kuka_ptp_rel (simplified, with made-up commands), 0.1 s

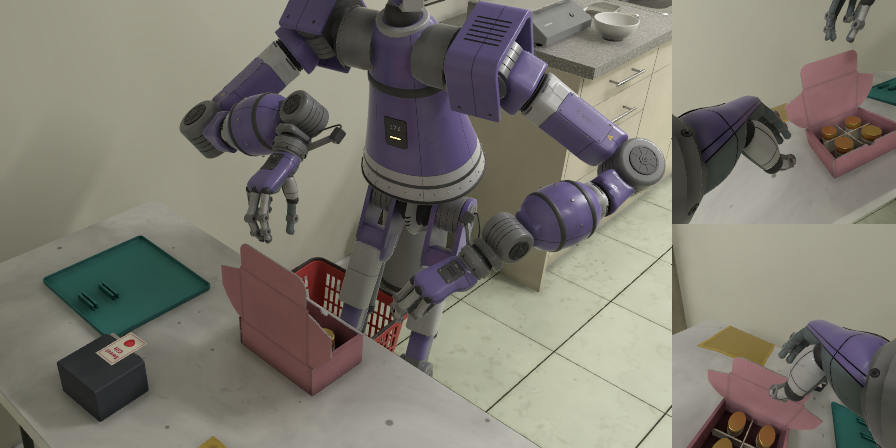R joints 64 31 -62 135 12 -100 86, 436 -22 304, 25 25 -94, 96 -18 21, 46, tips 16 16 125, 23 77 126, 6 77 125, -10 40 66. L joints -10 61 -4 125 58 -23 15, 363 206 175, 15 -43 -89, -92 27 -29, 25, tips 15 -27 124, 23 -67 125, 6 -67 125, -10 -40 66. Torso joints 496. Base. Camera 1358 671 1054, -72 -44 -54, -54 84 2

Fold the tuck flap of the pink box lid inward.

R: PTP_REL {A1 -0.20, A2 0.06, A3 0.23, A4 -1.51, A5 -0.12, A6 1.38, A7 -0.24}
R: GRIP(45.7)
L: PTP_REL {A1 0.05, A2 0.20, A3 -0.05, A4 -0.13, A5 0.28, A6 0.17, A7 -0.11}
L: GRIP(24.9)
